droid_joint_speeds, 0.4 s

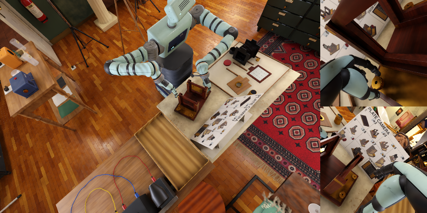R joints 111 120 -73 130 -103 75 -170, 458 -342 254, 0 0 -100, 99 17 0, 81, tips 13 -10 103, 18 89 104, 3 90 105. L joints 103 27 -83 99 74 -91 115, 537 -84 43, 0 0 -100, -97 24 0, 9, tips 0 -26 104, 24 -58 105, 6 -38 58. Torso joints 107. Base. Camera 867 -563 1037, -43 12 -89, 63 75 -20

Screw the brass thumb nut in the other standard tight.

[0.00, 0.00, 0.00, 0.00, 0.00, 0.00, 0.00, 0.00, 0.000, 0.000, 0.000, 0.000, 0.000, 0.000, 0.000, 0.000, 0.000, 0.00, 0.00, 0.00, 0.00, 0.00, 0.00, 0.00, 0.94, 0.019, -0.020, -0.003, -0.014, 0.020, -0.003, 0.000, 0.000, 0.000, 0.000, 0.000, 0.000, 0.000]
